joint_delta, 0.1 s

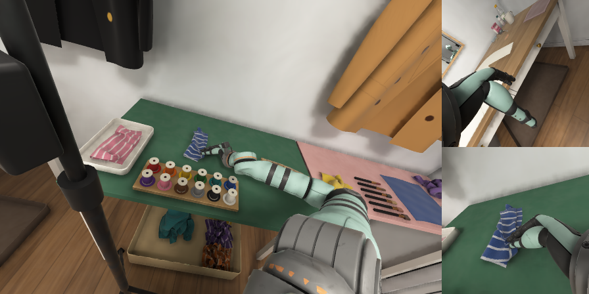R joints -21 64 19 113 30 -33 140, 474 -523 23, 76 40 -50, 36 -91 -18, 0, tips 9 38 105, 18 45 106, 3 50 105. L joints 90 63 -55 95 87 -97 90, 666 220 168, 0 0 -100, -99 -16 0, 81, tips 13 10 103, 18 -89 104, 3 -89 105. Torso joints 112. Base. Head -55 30. Camera 211 -75 499, 31 -71 -63, -78 -57 26

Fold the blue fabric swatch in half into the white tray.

R499516501504513485503500t506524490i498481491m501494498 B500500500
